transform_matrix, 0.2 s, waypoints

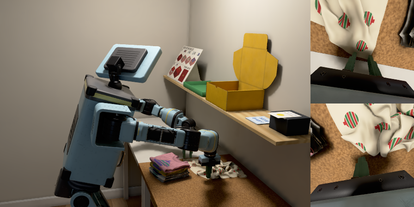R 569 -92 831, -1 -1 -100, 100 1 -1, 0. L 545 182 829, 0 0 -100, -100 0 0, 34. Base. Camera -94 -1472 1636, 24 94 -25, 97 -24 1
right matrix: -0.009 1.000 -0.008 0.569 1.000 0.009 -0.006 -0.092 -0.006 -0.008 -1.000 0.831; gripper: 0.000
left matrix: -0.003 -1.000 -0.002 0.545 -1.000 0.003 -0.002 0.182 0.002 0.002 -1.000 0.829; gripper: 0.034
base: 0.000 0.000 0.000

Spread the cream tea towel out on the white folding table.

right matrix: -0.009 1.000 -0.007 0.571 1.000 0.009 -0.005 -0.084 -0.005 -0.007 -1.000 0.822
left matrix: -0.003 -1.000 -0.001 0.545 -1.000 0.003 -0.003 0.182 0.003 0.001 -1.000 0.823
